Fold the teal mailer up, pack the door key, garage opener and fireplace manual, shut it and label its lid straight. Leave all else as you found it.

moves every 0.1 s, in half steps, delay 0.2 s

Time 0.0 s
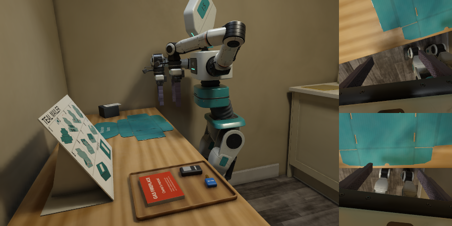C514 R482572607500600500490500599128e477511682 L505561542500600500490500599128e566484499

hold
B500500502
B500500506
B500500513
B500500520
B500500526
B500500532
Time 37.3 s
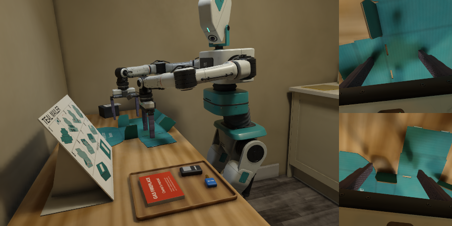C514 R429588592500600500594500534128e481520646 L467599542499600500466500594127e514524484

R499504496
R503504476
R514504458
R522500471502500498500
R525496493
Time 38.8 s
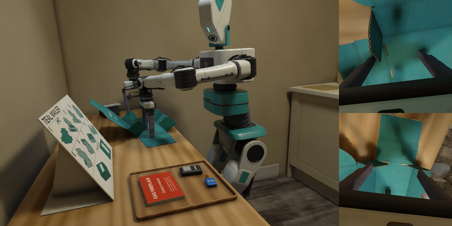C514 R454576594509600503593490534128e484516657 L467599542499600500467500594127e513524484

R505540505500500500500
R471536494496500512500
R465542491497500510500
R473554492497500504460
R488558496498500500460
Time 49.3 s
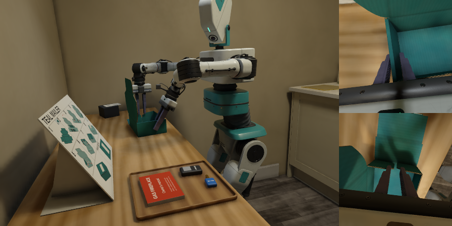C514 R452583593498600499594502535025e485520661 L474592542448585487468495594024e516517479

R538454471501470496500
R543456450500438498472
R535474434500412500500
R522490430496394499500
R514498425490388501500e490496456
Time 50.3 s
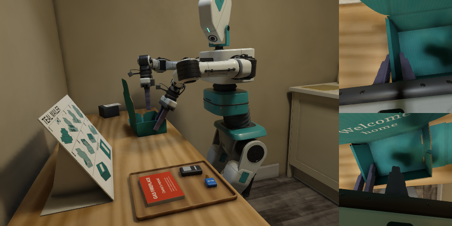C514 R468573562505599486478515596000e481518644 L474592542449585486468496594024e516517479

R491510388488494496500
R492510412490500497500
R493506451
R493504481
hold
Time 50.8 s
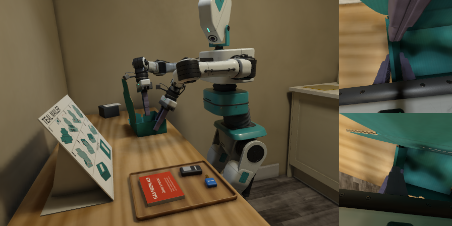C514 R467574538510597477467525591000e482520624 L474592542449585486468496594024e516517479

R494504499
R494504501496500499500 L505546478
R488504510477500491500 L505536478
R482506526462500485500 L505524478
R474520555469500488500 L505514480
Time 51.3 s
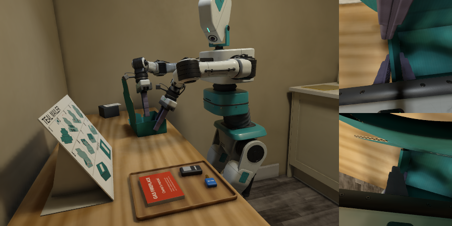C514 R467574537510596473467529590000e481522629 L474592542449585486468496594024e516516479

R474540567486500496500 L504504484
R484572544 L504502486
R494594515
R503580496500500498500
R506546485
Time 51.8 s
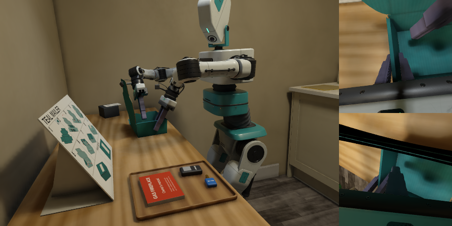C514 R462588549516588456470547583000e483535646 L475592540452586485467498594016e517516478

R507520477
R508508475
R510504473
R510502473
R510502473
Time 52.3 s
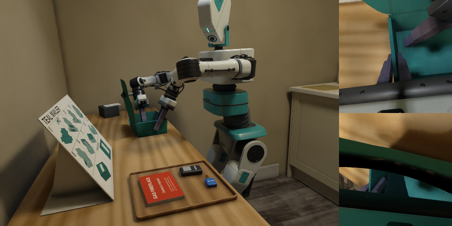C514 R463594544517588456470547583000e483538642 L475592539452586484466498594014e517515478

R507502477
R504502484
R501502496 L498504502
R494498511
R490488527 L497506504
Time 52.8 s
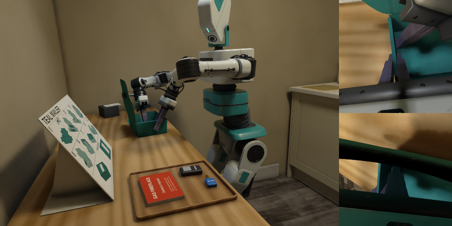C514 R465595539516588456470547583000e483538638 L475592539453587483466500594009e517515479

R488462529 L498520502
R494438517502500500500 L498532502
R500422500508500503500 L498536502
R502418484514500504500
R509448467525500508500
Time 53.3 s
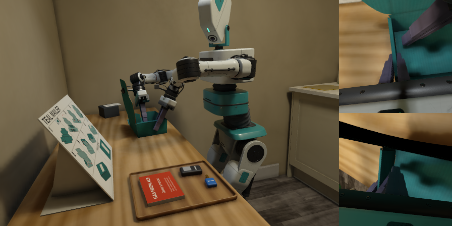C514 R464584544516589457470546584000e482532641 L475592539452586483466500594009e516516479

R514484460533500511500
R510500471523500507500
hold
R494504501502500500500
R496504499500500500500
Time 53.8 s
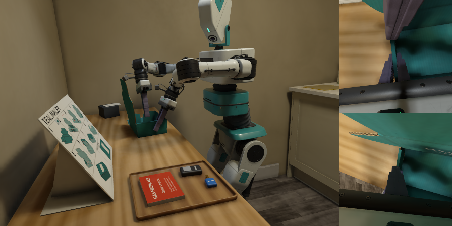C514 R467574537509597476468526591000e482521624 L475593539452586482466500594009e516516479

L500530502
hold
R495502505
R494500529502500500500
R491496561506500503500
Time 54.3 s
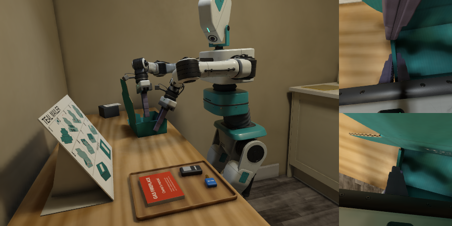C514 R467574537509597476467526591000e482521625 L475593539452586482466500594009e516516479

R487496591507500507500
R483498607509500507500
R476500614512500504500
R470504613512500502500
R464506612514500502500
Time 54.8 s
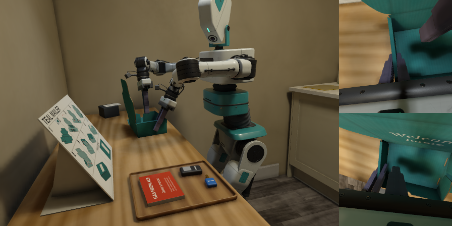C514 R464573559503598481466519592000e481519645 L475593539452586482466500594009e516516479

R462508612516500502500
R462508612516500500500
R462510612514500500500e520490559
R462514610512500502500
R463518608510500501500
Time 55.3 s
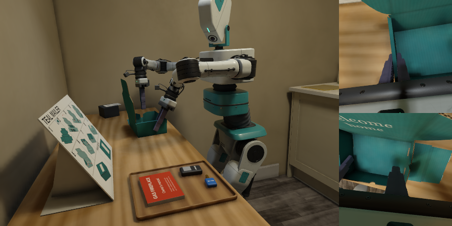C514 R454575593501600495466505594000e486518663 L475593539452586482466500594009e516516479

R461526606
R459534603504500501500
R462544600502500502500
R465550590499500506500
R472552573497500510500
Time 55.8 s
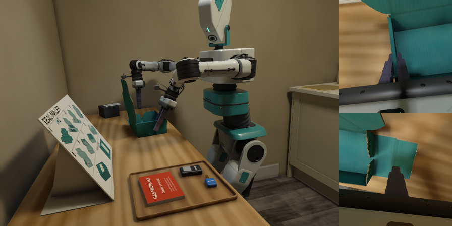C514 R444582622499600499466501594000e494521679 L475593539452586482466500594009e516516479

R479546552496500512500
R486528526499500508500
hold
hold
hold
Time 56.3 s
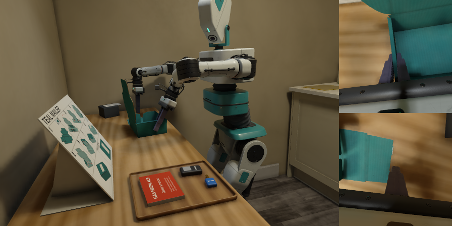C514 R440591634492600497466500594000e500524687 L475593539452586482466500594009e516516479

hold
hold
R498520500500502500500
R496538499
R496546499500502500500
R499540496
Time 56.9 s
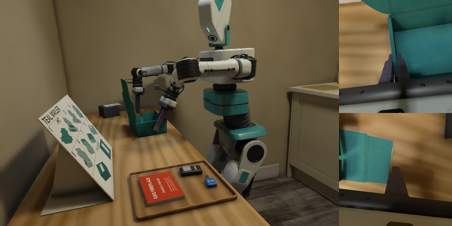C514 R440595634492600497467500594000e500525687 L475593539452586482466500594009e516516479

R501524490
R502508486
R503508480
R503506478
R502500482
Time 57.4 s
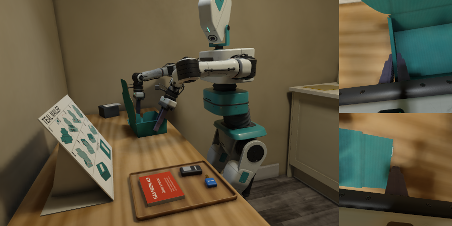C514 R441599633491600498468499595000e499527686 L475593539452586482466500594009e516516479

R502492486496500497500
R502478484488498496500
R503466480479498493500
R506456471477498493500
R509452463479496493500
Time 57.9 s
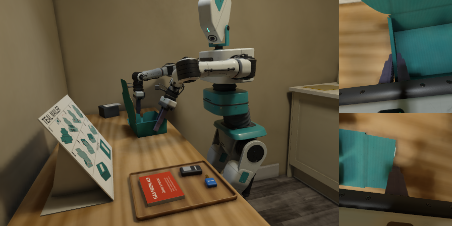C514 R441596631493600494467503594000e500526687 L475593539452586482466500594009e516516479

R509464467e498484500
R502484482
R492512513504500501500
R483534538512502504500
R485556536514502504500
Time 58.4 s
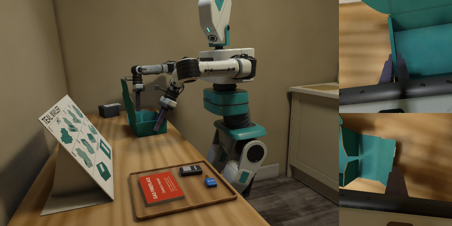C514 R442587627496599484466514593000e501524688 L475593539452586482466500594009e516516479

R491566523510502503500
R496544501496500499500
R502512484481498493500
R505488478465496487500
R505480478458496484500
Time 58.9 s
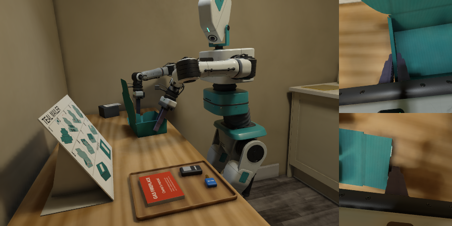C514 R441599632496599486467512593000e502527688 L475593539452586482466500594009e516516479

R506478475461498487500
R506482469471496490500
R510484461475496490500e503528496
R513488453473496490500e504562488
R512488455473496490500e505584478
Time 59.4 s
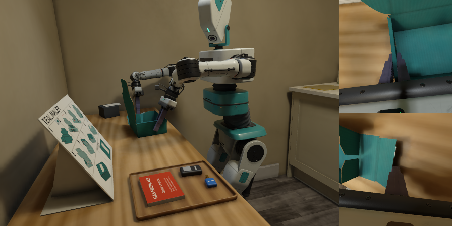C514 R443592626507589455468544583000e504531690 L475593539452586482466500594009e516516479

R512486457475496490500e504586468
R511490463479498491540e504572468
R505496480489500494540e503542480
R501502492496498497540
R499504496500498500540
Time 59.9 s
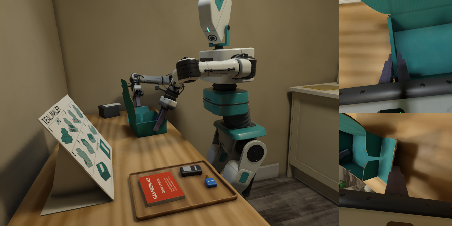C514 R446589618514578439470562572000e506549684 L475593539452586482466500594009e516516479

R499504494500498500540
R504506486500498500531
hold
R506514483500498498500
R507512477498498498500
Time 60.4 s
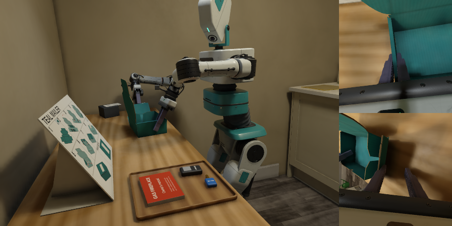C514 R445587619513577438470563572056e505549685 L475593539452586482466500594009e516516479

R515498454494496497500
R524488429492496497500 L500530502
R528496417500498498500
R527506419512498502500
R522508426521500507500
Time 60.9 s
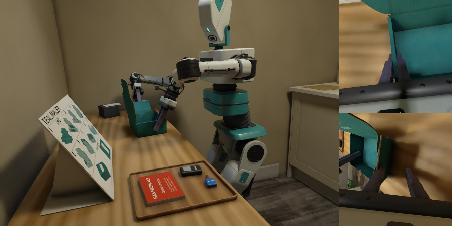C514 R449582608516573433471568567058e505550682 L475593539452586482466500594009e516516479

R525520425529502508503
R527528419535500511500
R529536419537498511500
R513522451534502517500
R508524473529504520497
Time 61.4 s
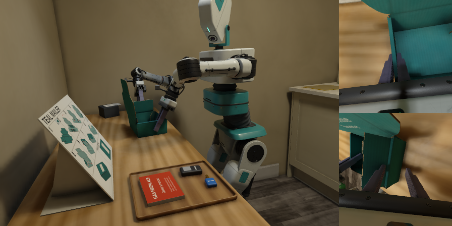C514 R454583593510586450468550580057e497549674 L475593538452586482466500594009e516516479

R502532488520504527500
R498542502515506534490
R496556512517508539500
R495568520519508537486 L497524508
R495578523524510534500 L493512507
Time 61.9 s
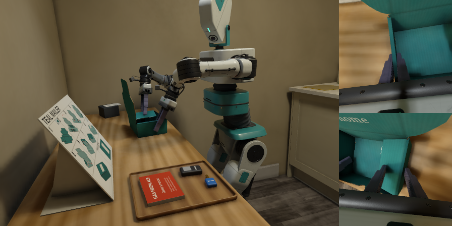C514 R456584588484593466463526589052e498548675 L475593538452586482466500594009e516516479

R494584531528514528481 L489502507503504496500
R490508501499498492500 L492506501500500498500
R490510499495494475503
hold
hold
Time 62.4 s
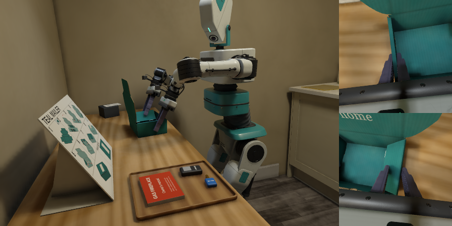C514 R454584590467589467462519591028e500548678 L474593538452586482465500594009e517516478

R504496488
hold
R498502500500500500497
hold
hold
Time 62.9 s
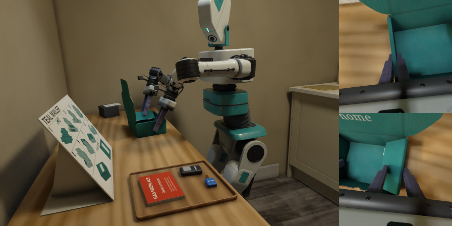C514 R455584588468589468462518591045e499548677 L474593538452586481465501594009e516516479

R500502500500500500496
hold
hold
hold
R498502498501496504510
R498504498507494507513
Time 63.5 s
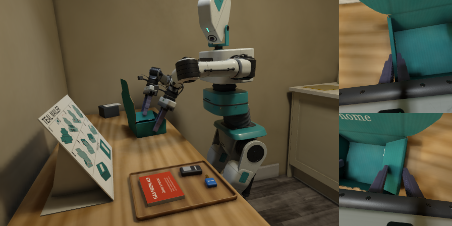C514 R455584588468589469462518591042e499548677 L474593538452586481465501594009e516516479

R499508496511498510500
R501514496514506514500
R501518496514508516500
R498516500512508514497
R497516504509508509500
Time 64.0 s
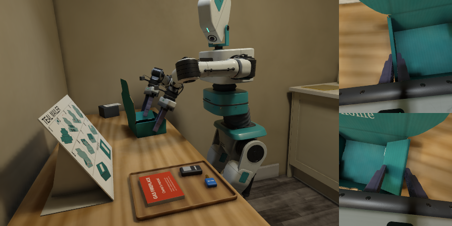C514 R455586587459589477461506592055e497549673 L474593538452586481465501594009e516516479

R499516506507506507490
R499518508505504505490
R497518506504502503495
R497516506502500500497
R497514508500500500491
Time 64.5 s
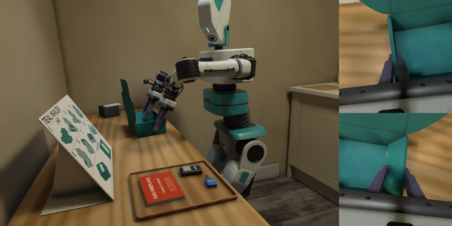C514 R455590589451586486467496594045e496551670 L474593538452586481465501594009e516516479

R497512510
R497512508500500500489
R495510507
R495508505498498498492 L499504504503500496500
R497506506496496497500
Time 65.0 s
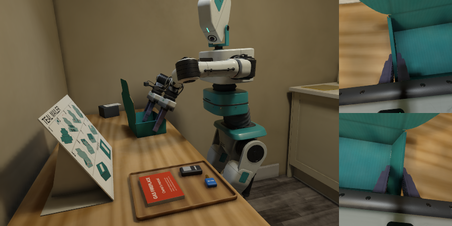C514 R454593590451586486466496594030e498551673 L474593538452586482465501594009e516516479

R497504504494496497500
hold
R500500502498500500500
hold
R498500502500500500478 L500504502503500496515
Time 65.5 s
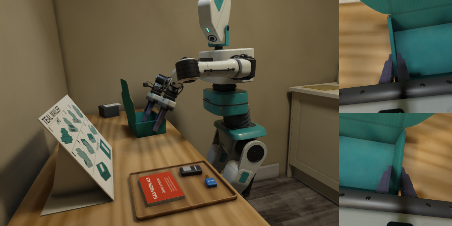C514 R454594591453586482464500593022e500551676 L474593539453586482465500594009e516516479

hold
hold
hold
hold
hold
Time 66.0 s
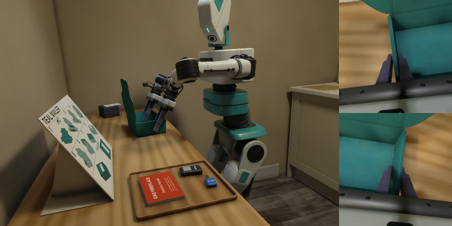C514 R453594592453587482464501593013e500551676 L474594539453587482465500594024e516516479

R500508498
R500522498
R502530498 L500500500
hold
hold
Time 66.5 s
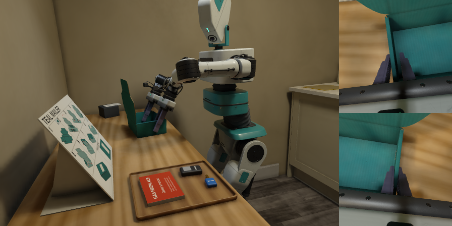C514 R453594592453586482464500593009e500551676 L474593539454587483465500594024e516516479

R502530500
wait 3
L498500500
hold
L498500502
hold
hold
L498468498504500484500
L498432500510500469500
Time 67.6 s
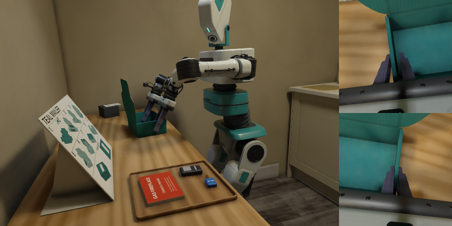C514 R453594592452586482464500593009e500551676 L474593539454587483465500594024e516516479

L493408507516500458500
L487404520521502452500
L467436560526502461500
L448478598526502475476
L438502612524502487500
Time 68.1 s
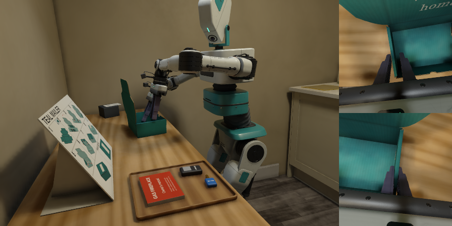C514 R453594592452586482464500593009e500551676 L471572545487599499465496594024e516507480

L434506614521500495500
L434510614520500499500
L434514612518500502500
L436520608516500504500
L442528597511500506500
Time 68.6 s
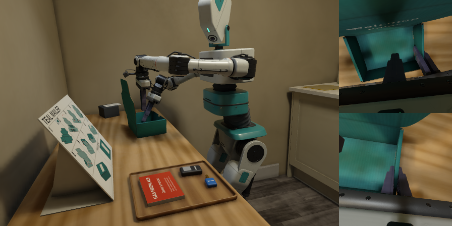C514 R453594592452586482464500593009e500551676 L454573576494598519466480592000e507513506

L462544557507500505500
L483554518
R502534498 L494556499
R502536498 L498556498
L498556498
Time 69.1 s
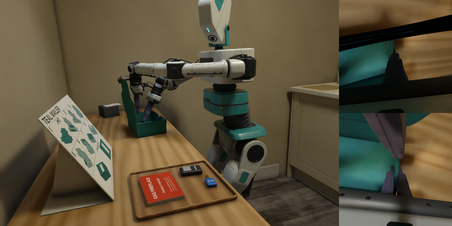C514 R453594592452586482464500593009e500551676 L447580589492596526467473590000e506519519

R502530498 L498552498
hold
hold
hold
hold
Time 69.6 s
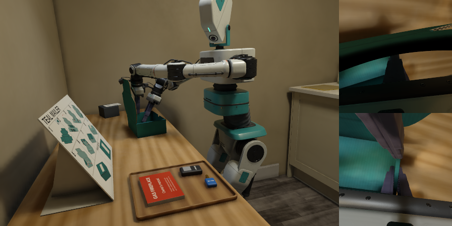C514 R453595592452586481464500593009e500551677 L447580589490596527467471590000e506519518

R502514498501500496515e503510494 L496518499
R502502498 L501486494493500495500
R502500498 L523464465487498494500
R502500500502500498500 L552454433481498493500
L569470409477500491500
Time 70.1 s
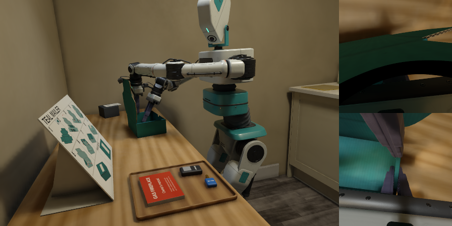C514 R453595592453586481464501593009e500552676 L449577586493597521466477591000e506516517

L573486399475498488500
R500502500 L570492391477492491500
L564496388483484492500
L557498385491478495500
R500496500500500498500 L549498384495472495500
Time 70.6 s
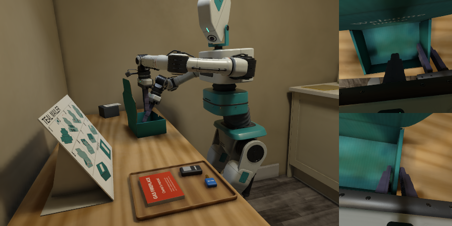C514 R453595591453586482464500593024e500552676 L468571556499600502457498590000e510509495

R500468500506500487500 L547498383496468497500e552492400
R500434502512502471500 L544500385498468498540e562494402
R502406502514502460500e441434443 L545504383500468498540
R503398505512506455500e443402448 L545506383498468498540
R498422526504534458500e466396483 L544508387498468498540
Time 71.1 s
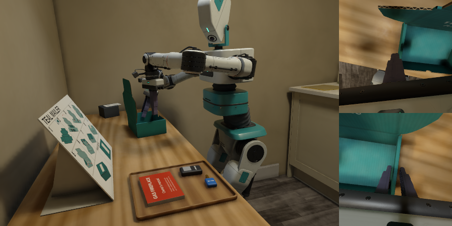C514 R454579592475596489465501594024e492543668 L481571524500600501433499574000e526508467

R493454548493564463500e495418522 L544508389498468498540
R490474559488580468500e513454540 L544508389498468498530
R490482557486584470500e518468543 L542508387498468500500
R490484555486584470500e520482541 L542510385498470500500
R486482557488584472500e521494537 L544508387500470498500
